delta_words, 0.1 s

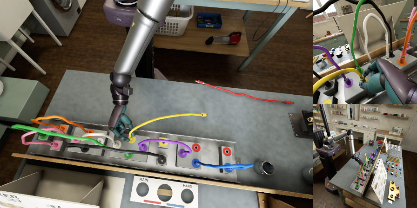R -104 575 118, 51 66 -56, -74 0 -68, 3, tips 16 34 124, 16 59 125, 7 45 63, -10 43 56, -22 42 51. Base. Camera 1506, 1 91 42, 100 -1 0

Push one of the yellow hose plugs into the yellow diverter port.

R down 1 tipaway 0 close 3t505529488i505474488m500500500r500500500l500500500 B500500500
